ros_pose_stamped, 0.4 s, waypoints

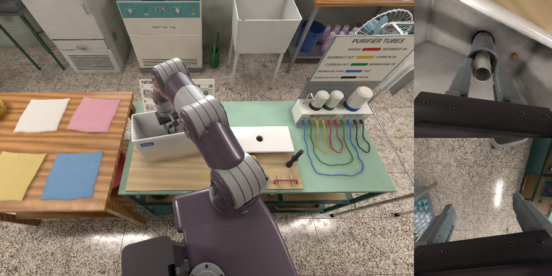R 293 -306 486, 0 0 -100, 0 100 0, 94. L -88 635 215, 1 -1 -100, -98 -18 -1, 37. Base. Head 76 60. Camera -44 67 1033, 12 49 -86, 97 -24 0
right_pose: {position: {x: 0.2925, y: -0.3064, z: 0.4864}, orientation: {x: 0.000, y: -1.000, z: 0.001, w: 0.000}}
right_gripper: {position: 0.0940}
left_pose: {position: {x: -0.0881, y: 0.6349, z: 0.2154}, orientation: {x: 0.766, y: -0.642, z: 0.007, w: 0.001}}
left_gripper: {position: 0.0369}
base: {forward: 0.0000, left: 0.0000, turn_left: 0.000}
head: {pan: 1.324, tilt: 1.042}

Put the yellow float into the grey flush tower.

right_pose: {position: {x: 0.2925, y: -0.3064, z: 0.4865}, orientation: {x: 0.000, y: -1.000, z: 0.000, w: 0.000}}
left_pose: {position: {x: -0.0888, y: 0.6352, z: 0.2257}, orientation: {x: 0.766, y: -0.642, z: 0.007, w: 0.001}}
left_gripper: {position: 0.0419}
